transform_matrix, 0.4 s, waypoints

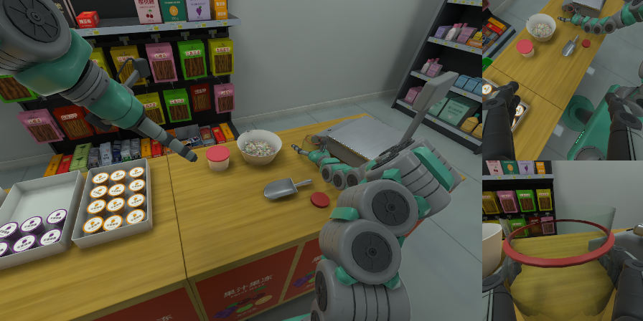R 785 -503 56, 99 0 -16, 0 -100 0, 116, tips 0 -68 146, 12 65 146, -12 65 147. L 401 55 445, 27 -45 -85, -81 -59 5, 126, tips 0 75 145, 12 -74 147, -12 -74 147. Camera 32 -17 699, 73 -16 -66, -21 -98 0
right matrix: 0.160 0.003 0.987 0.785 0.005 -1.000 0.003 -0.503 0.987 0.005 -0.160 0.056; gripper: 0.116; thumb: 0.000 -0.068 0.146; index: 0.012 0.065 0.146; middle: -0.012 0.065 0.147
left matrix: 0.525 -0.806 0.274 0.401 -0.671 -0.590 -0.450 0.055 0.524 0.053 -0.850 0.445; gripper: 0.126; thumb: 0.000 0.075 0.145; index: 0.012 -0.074 0.147; middle: -0.012 -0.074 0.147

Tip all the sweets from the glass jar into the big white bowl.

right matrix: 0.160 0.003 0.987 0.782 0.005 -1.000 0.002 -0.502 0.987 0.005 -0.160 0.058; thumb: 0.000 -0.068 0.145; index: 0.012 0.066 0.146; middle: -0.012 0.066 0.146
